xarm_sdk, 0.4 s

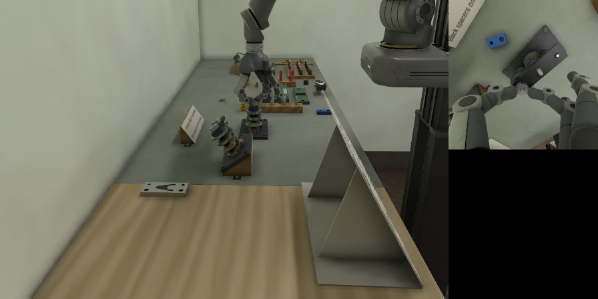R 505 -102 124, 0 0 -100, -72 -69 0, 18, tips 0 -23 159, 30 95 176, 0 18 160, -30 95 177. Base. Camera 411 1360 552, 13 -91 -38, -99 -13 -3
arm.set_servo_cartesian([505.4, -101.8, 124.2, -179.8, -0.1, -46.1])
arm.set_gripper_position(102)
arm.move_thumb(0.0, -23.3, 158.9)
arm.move_index(30.3, 94.6, 175.6)
arm.move_middle(0.0, 18.2, 160.4)
arm.move_ring(-30.3, 94.7, 176.6)
base.move(0.0, 0.0, 0.0)

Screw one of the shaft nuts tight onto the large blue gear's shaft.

arm.set_servo_cartesian([505.5, -100.0, 123.1, -179.9, 0.1, -93.3])
arm.set_gripper_position(21)
arm.move_thumb(0.0, -5.6, 148.0)
arm.move_index(30.3, 94.1, 175.8)
arm.move_middle(0.0, -7.7, 144.1)
arm.move_ring(-30.3, 94.3, 176.8)
